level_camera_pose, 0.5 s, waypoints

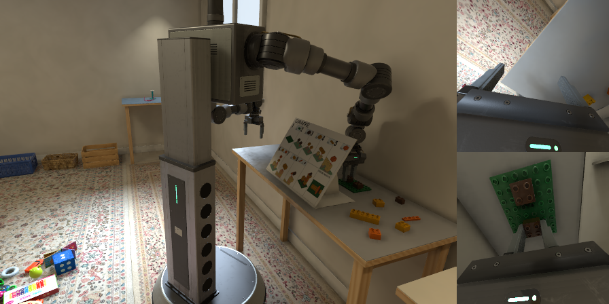R 557 525 1209, 0 100 0, -95 0 -32, 30. L 160 462 1722, 0 100 0, 75 0 -66, 110. Base. Camera 551, 0 32 95, 100 -1 0
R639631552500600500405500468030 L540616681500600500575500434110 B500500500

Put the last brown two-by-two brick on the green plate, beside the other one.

R639632552500600500405500468000
